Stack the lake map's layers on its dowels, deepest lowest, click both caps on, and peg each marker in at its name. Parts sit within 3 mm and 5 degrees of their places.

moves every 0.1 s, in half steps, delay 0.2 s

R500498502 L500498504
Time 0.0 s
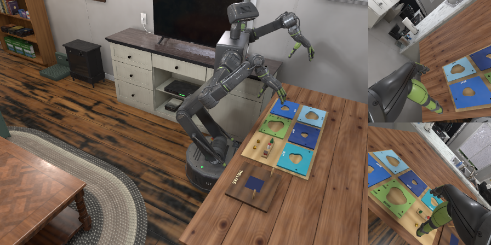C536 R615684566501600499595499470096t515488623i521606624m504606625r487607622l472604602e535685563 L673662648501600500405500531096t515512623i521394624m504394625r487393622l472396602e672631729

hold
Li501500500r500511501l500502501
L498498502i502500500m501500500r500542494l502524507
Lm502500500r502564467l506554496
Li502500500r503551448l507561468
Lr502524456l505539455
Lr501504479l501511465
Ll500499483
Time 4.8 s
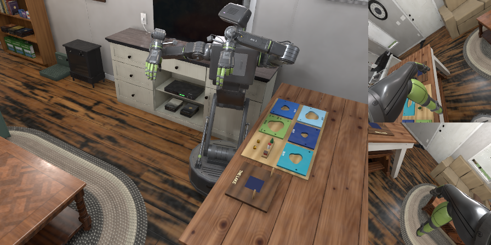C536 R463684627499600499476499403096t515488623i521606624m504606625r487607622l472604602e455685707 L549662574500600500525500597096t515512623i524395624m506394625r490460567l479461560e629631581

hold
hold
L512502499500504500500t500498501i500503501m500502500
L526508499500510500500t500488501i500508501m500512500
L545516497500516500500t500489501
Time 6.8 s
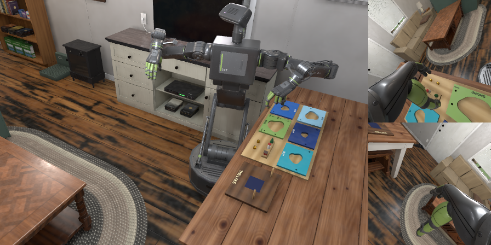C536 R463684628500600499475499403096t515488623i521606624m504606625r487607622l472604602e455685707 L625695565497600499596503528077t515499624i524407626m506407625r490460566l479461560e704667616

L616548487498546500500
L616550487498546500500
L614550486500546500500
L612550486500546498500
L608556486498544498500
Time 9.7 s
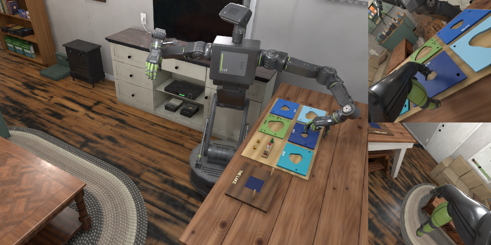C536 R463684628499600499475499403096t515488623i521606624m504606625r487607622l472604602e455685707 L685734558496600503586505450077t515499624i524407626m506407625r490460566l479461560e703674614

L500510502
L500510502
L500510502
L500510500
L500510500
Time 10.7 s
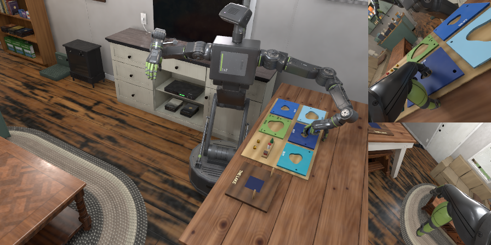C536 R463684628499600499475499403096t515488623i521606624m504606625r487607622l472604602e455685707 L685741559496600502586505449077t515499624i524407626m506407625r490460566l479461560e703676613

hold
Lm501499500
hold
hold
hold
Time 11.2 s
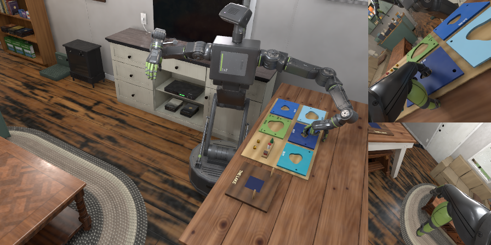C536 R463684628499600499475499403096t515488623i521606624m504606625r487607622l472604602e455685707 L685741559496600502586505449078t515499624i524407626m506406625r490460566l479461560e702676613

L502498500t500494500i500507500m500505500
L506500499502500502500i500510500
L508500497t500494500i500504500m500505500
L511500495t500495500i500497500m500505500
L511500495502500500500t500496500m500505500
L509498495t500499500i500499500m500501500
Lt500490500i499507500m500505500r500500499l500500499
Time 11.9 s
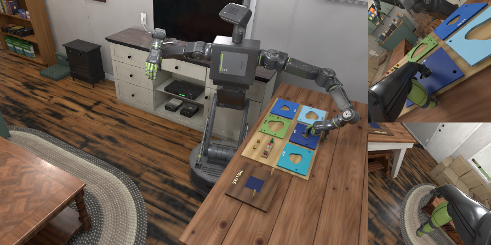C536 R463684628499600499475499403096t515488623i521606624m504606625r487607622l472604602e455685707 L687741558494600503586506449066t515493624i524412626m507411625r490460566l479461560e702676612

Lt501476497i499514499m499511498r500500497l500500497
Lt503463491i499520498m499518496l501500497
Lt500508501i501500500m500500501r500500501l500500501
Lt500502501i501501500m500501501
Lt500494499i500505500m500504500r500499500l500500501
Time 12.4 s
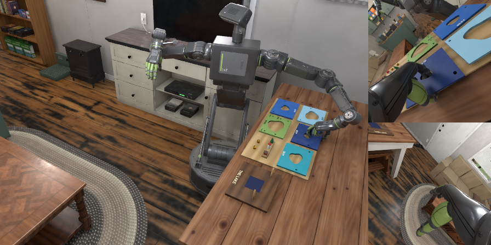C536 R463684628499600499475499403096t515488623i521606624m504606625r487607622l472604602e455685707 L688741557494600504586507449048t515480624i523417625m506417624r490460564l479461557e701677610

Lt501484497i499508499m500507499r500500497l501500497
Lt501482497i499509500m500508499l501499497
Lt501483497i500510499m500509498r500500497
L500488500r500500497l501499498
L500474500l500500498
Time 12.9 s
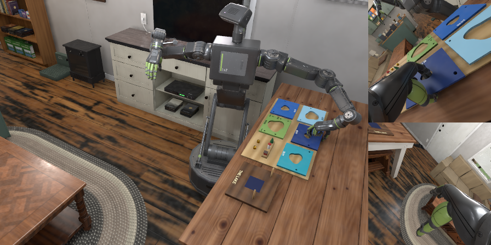C536 R463684628499600499475499403096t515488623i521606624m504606625r487607622l472604602e455685707 L688741557494600504586507449049t515482624i523418625m507418625r490460563l479461557e701677610

L500452500500500502500r500500497l500500498
L500434502
L498428502t501483497r500499497l500499498
L498434502
L500452500
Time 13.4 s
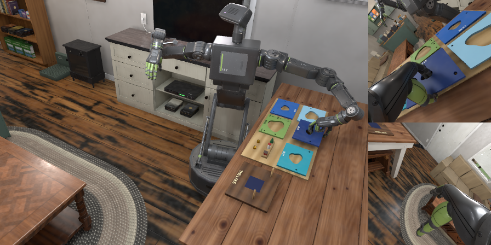C536 R463684627499600499475499403096t515488623i521606624m504606625r487607622l472604602e455685707 L688732557494600504586507449048t515482624i524419625m507419625r490460559l479460554e702675612

L500470500500500502500r499499499l500499498
L498484500
hold
L500496500t502483497m499508499r500499499
hold
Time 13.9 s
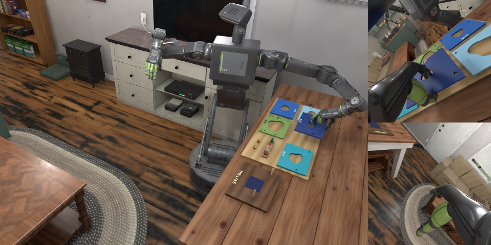C536 R463684628499600499475499403096t515488623i521606624m504606625r487607622l472604602e455685707 L688721557493600503586507449048t515482624i524419625m507419625r490459557l478458551e703672613

hold
L498496502
hold
hold
hold
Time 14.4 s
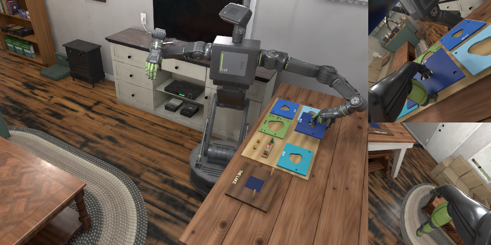C536 R463684628499600499475499403096t515488623i521606624m504606625r487607622l472604602e455685707 L688721557493600503586508449048t516482624i524419625m507419625r490458556l478458551e703672613

B506499497
B516498491
B527497484
B538495479
B547494474
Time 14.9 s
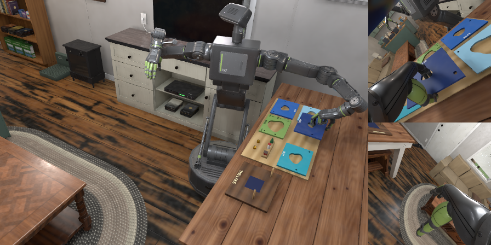C536 R462683628499600499474499403096t515488623i521606624m504606625r487607622l472604602e454685706 L686720555493600503585507448048t516482624i524419625m507419625r490458556l478458551e701672609

B554493470
B558492467
B560491466
B560491465
B558492467
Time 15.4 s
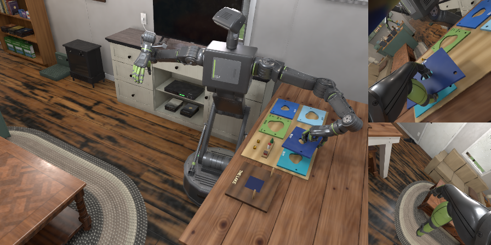C536 R445683613499600500463499407096t515488623i521606624m504606625r487607622l472604602e448685695 L660721516494600504579508439048t516482624i524419625m507419625r490458556l478458551e683672573

B555493469
L500498502 B549494472
B540495477
B532496482
B521497488
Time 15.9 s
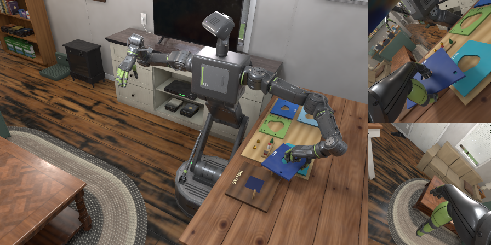C536 R427684602499600500453500412096t515488623i521606624m504606625r487607622l472604602e439685683 L628721480494600505571508430048t516482624i524419625m507419625r490458556l478458551e658672534

B509498494
hold
hold
hold
hold
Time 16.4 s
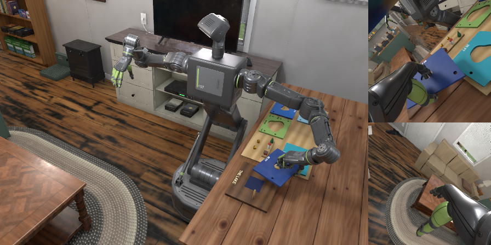C536 R422684601499600500450499413096t515488623i521606624m504606625r487607622l472604602e436686680 L620721473494600505569507428048t516482624i524419625m507419625r490458556l478458551e649672522

hold
hold
hold
hold
L490496497500498500500
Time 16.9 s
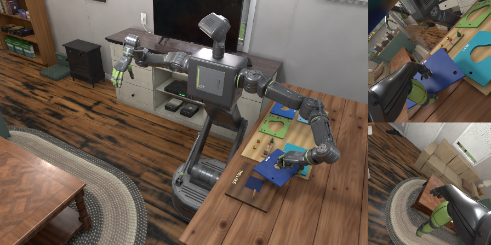C536 R422684601499600500450499413096t515488623i521606624m504606625r487607622l472604602e436685680 L619721473494600505569508428048t516482624i524419625m507419625r490458556l478458551e649672522

L479496492500494500500
L462498484500488502500
L448498476500484502500
L433496469498482500500
L425496466498478500500
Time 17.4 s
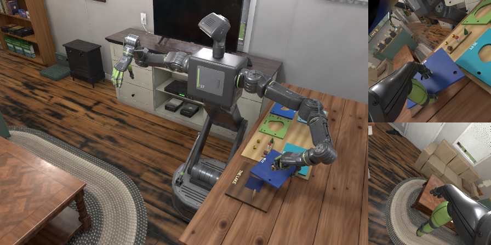C536 R422684601499600500450499413096t515488623i521606624m504606625r487607622l472604602e436685680 L615721471494600505572508431048t516482624i524419625m507419625r490458556l478458551e647673521

L423496465498478502500
L433496469498480502500
L448498476498484502500
L465498486498490502500
L481498492498494502500
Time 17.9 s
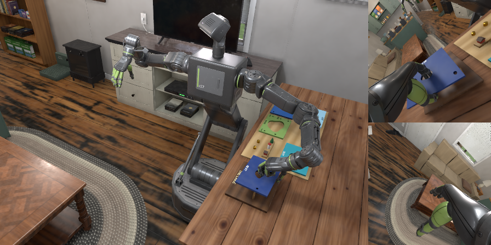C536 R422684601499600500450499413096t515488623i521606624m504606625r487607622l472604602e436685680 L595721461493600502584507447048t516482624i524419625m507419625r490458556l478458551e640675515

L488498497
L494500499500498500500
hold
L500498500
hold
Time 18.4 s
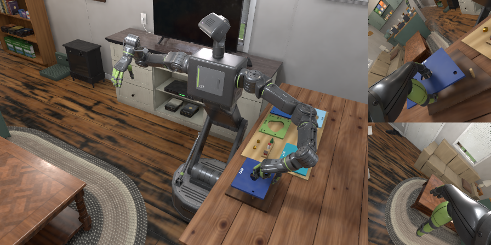C536 R422684601499600500450499413096t515488623i521606624m504606625r487607622l472604602e436685680 L590721459493600501587507451048t516482624i524419625m507419625r490458556l478458551e638676513

hold
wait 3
L505498509
L508500517
L516500524500500502500
L519502530
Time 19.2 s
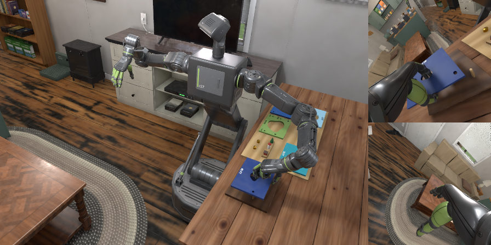C536 R422684601499600500450499413096t515488623i521606624m504606625r487607622l472604602e436685680 L591721460493600501587507451048t516482624i524419625m507419625r490458556l478458551e638676513

L519504530
L513504526
L508504515
L505504507
L502504502
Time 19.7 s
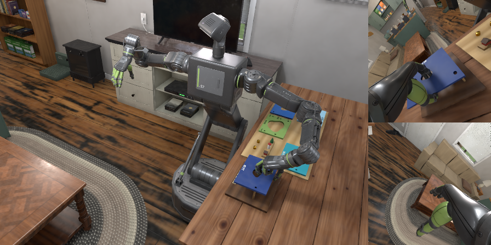C536 R422684601499600500450499413096t515488623i521606624m504606625r487607622l472604602e436685680 L595723466492600501587507451048t516482624i524419625m507419625r490458556l478458551e645675519

L500504502
L500504502
L500504500
L500504500
L500504500t501483497m499509498r500499500
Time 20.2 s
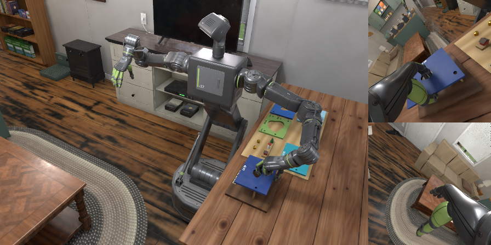C536 R422684601499600500450499413096t515488623i521606624m504606625r487607622l472604602e436685680 L596724467492600501587507451048t516482624i524419625m507419625r490458556l478458551e646675520

L500504502
L500504502
hold
L500498500
hold
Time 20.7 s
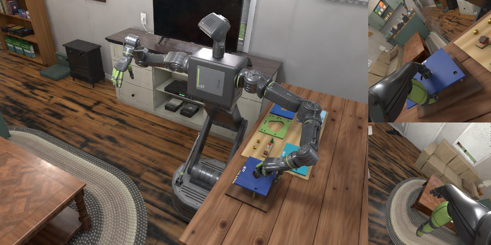C536 R422684601499600500450499413096t515488623i521606624m504606625r487607622l472604602e436685680 L596726467492600501587507451048t516482624i524419625m506419625r490457556l478458551e646675520

hold
L500506500
L500514500502502500500
L500522500
L500524500502500498500e494502495
L500524500e496502498
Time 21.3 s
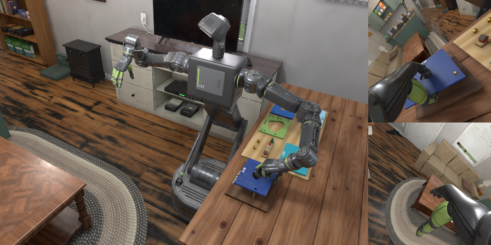C536 R422684601499600500450499413096t515488623i521606624m504606625r487607622l472604602e436685680 L595729467492600502586508450048t516482624i524419625m506419625r490457556l478458551e645676519

L500524500e496504498
L500524500
L500518500
L500512500502500498500
L500508500
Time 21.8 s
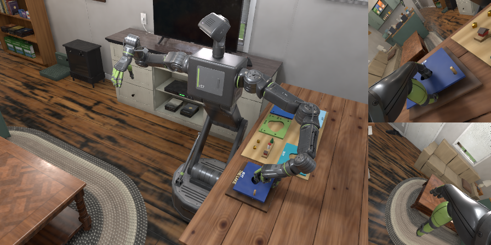C536 R422684601499600500450499413096t515488623i521606624m504606625r487607622l472604602e436685680 L595736467493600503586508450048t516482624i524419625m506419625r490457556l478458551e644677518

L500502500500500500500
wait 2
Lt500491499i500504500m499504499
L500496502t500501500i500501500m500501500
L500494502t500502500i500498500m500498500
L500492500t500504500i500496500m500496500
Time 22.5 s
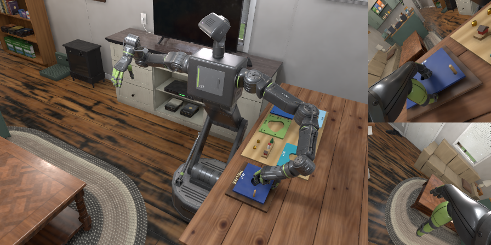C536 R422684601499600500450499413096t515488623i521606624m504606625r487607622l472604602e436685680 L595738467493600503586507450049t516483624i524419625m506419625r490457556l478458551e643678518

L502486500t500512500i500490500m500490500r500501502l500501501
L502478502i500493500m500493500r500502504l501503503
L500460502r500501503l500501504
L498444500r500501506l500501503
L498438500l500501506
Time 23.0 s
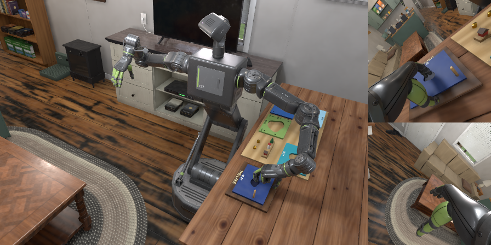C536 R422684601499600500450499413096t515488623i521606624m504606625r487607622l472604602e436685680 L595735467493600503586507450068t515493625i524410625m506411625r490458558l478459552e644677518

L500444502r500501505
L500462502r500500502
L500478500r500500502
L500488500
hold
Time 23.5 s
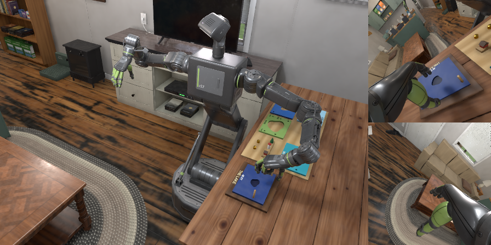C536 R422684601499600500450499413096t515488623i521606624m504606625r487607622l472604602e436685680 L595722467493600503586507450071t515496624i524410625m506410625r490460565l478461559e645674519

hold
hold
B500499502
B501498507
B502496515
B504493523
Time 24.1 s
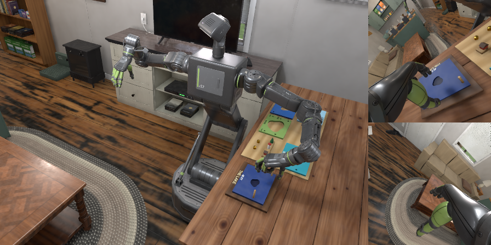C536 R422684601499600500450499413096t515488623i521606624m504606625r487607622l472604602e436685680 L596720467493600503586507450071t515496624i524410625m506410625r490460566l478461559e645674519

B505490531
B506488538
B507486546
B508484552
B509482558
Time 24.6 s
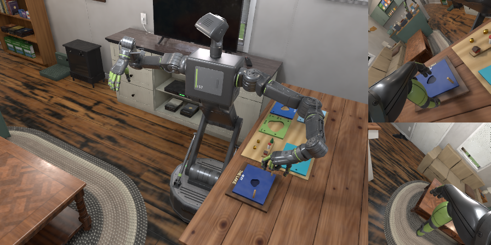C536 R419684589499600500459499409096t515488623i521606624m504606625r487607622l472604602e425685669 L605720472493600502591507459071t515496624i524410625m506410625r490460566l478461559e649674528

B510481564
B511480569
B511478572
B512477576
B513476579
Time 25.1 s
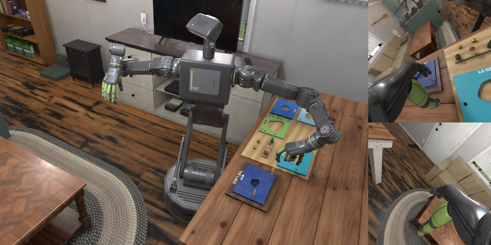C536 R417684560499600499480499402096t515488623i521606624m504606625r487607622l472604602e405685639 L624720488493600501598507480071t515496624i524410625m506410625r490460566l478461559e654674553

B514476582
B514475584
B514475584
L500498500 B513475584
B513476582
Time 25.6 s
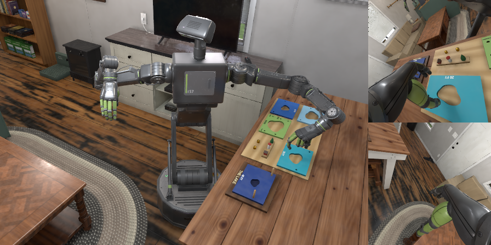C536 R424684522500600499510499401096t515488623i521606624m504606625r487607622l472604602e389685595 L643720515493600499599507510071t515496624i524410625m506410625r490460566l478461559e653674586

B513476581
B513476578
B512478574
B511479571
B510480566
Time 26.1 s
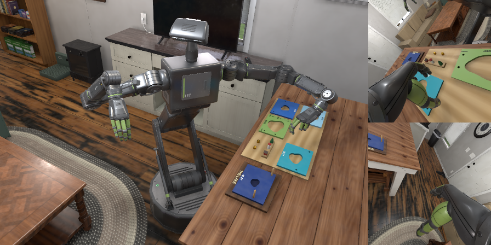C536 R441684491500600499537499407096t515488623i521606624m504606625r487607622l472604602e388685546 L653720545494600497592507537071t515496624i524410625m506410625r490460566l478461559e642674618

B510481562
B509483556
B507485549
B506487542
B505489535
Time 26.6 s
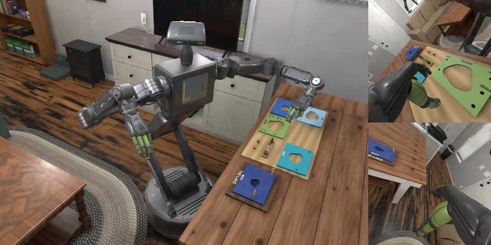C536 R465684465500600499561499421096t515488623i521606624m504606625r487607622l472604602e397685508 L655720575495600495579507561071t515496624i524410625m506410625r490460566l478461559e626674640

B504492527
B503494520
B502496512
hold
hold
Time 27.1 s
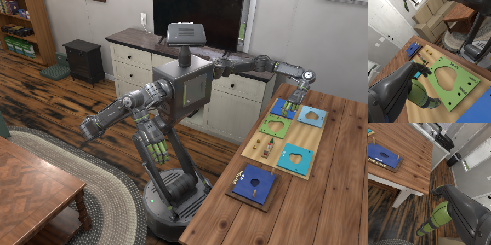C536 R477684456500600499570499429096t515488623i521606624m504606625r487607622l472604602e405685491 L653720588495600495571507570071t515496624i524410625m506410625r490460566l478461559e616674650

hold
hold
hold
hold
L500498504500494500500
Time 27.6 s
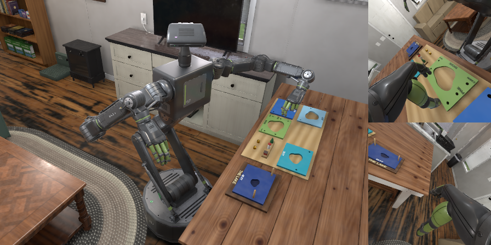C536 R479684456500600499571499430096t515488623i521606624m504606625r487607622l472604602e406685489 L653720589495600494570507571071t515496624i524410625m506410625r490460566l478461559e615674650

L499498512500488500500
L498498520500480500500
L499498528500472500500
L498500536500462500500
L499500542500456500500
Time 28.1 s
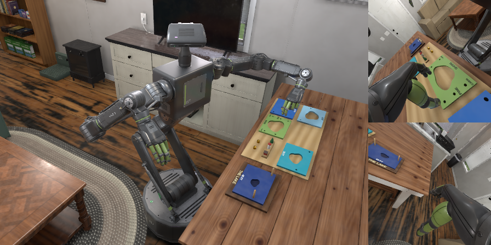C536 R479684456500600499571499430096t515488623i521606624m504606625r487607622l472604602e406685489 L653720592496600494562507578071t515496624i524410625m506410625r490460566l478461559e613673654

L499498550500448500500
L498498554500442500500
L498498558500440500500
L498500556500440500500
L498500554502440500500
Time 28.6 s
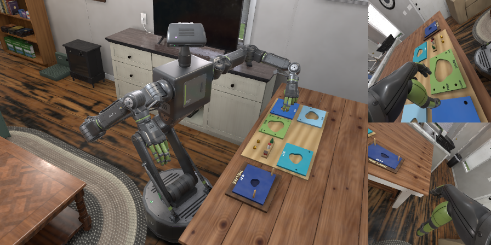C536 R479684456500600499571499430096t515488623i521606624m504606625r487607622l472604602e406685489 L653720603498600494525507597071t515496624i524410625m506410625r490460566l478461559e601666670

L498498556502440500500
L500498554500440500500e440468534
L500500554500440500500
L500504554500440500500
L500508556502440500500
